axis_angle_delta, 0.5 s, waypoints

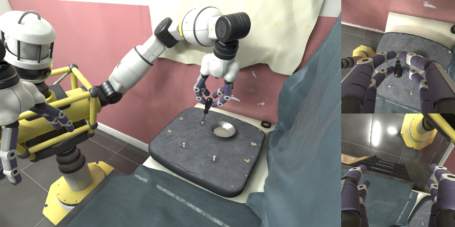R 479 -82 218, 0 0 -100, -58 81 0, 202, tips 29 -117 235, 29 116 235, -29 116 235, -29 -116 235. L 648 603 227, -25 14 -96, 84 52 -14, 11, tips 29 19 235, 29 -18 235, -29 -22 235, -29 24 235. Camera 1106 -32 672, -62 53 -58, 65 76 0

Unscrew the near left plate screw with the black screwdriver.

right position: 0.0 0.0 0.0; index: 0.0 0.0 0.0; middle: 0.0 0.0 0.0; ring: 0.0 0.0 0.0
left position: 2.5 0.2 -0.6; rotation: -0.22 0.11 -0.97 54.1; gripper: 1.1; thumb: 0.0 0.0 0.0; index: 0.0 0.0 0.0; middle: 0.0 4.8 -2.6; ring: 0.0 -5.0 -2.6
